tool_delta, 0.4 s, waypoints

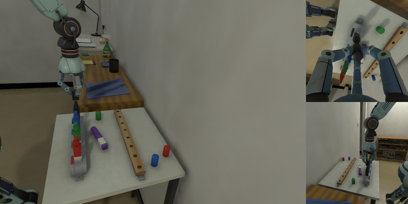R -291 336 672, 2 100 0, 98 -2 20, 19, tips 0 -17 146, 15 9 146, -15 10 146. Base. Camera 519, 5 46 89, 99 -11 0

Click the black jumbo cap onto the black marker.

R501496504501501500485t500524486i468482475m531481476 B500500500
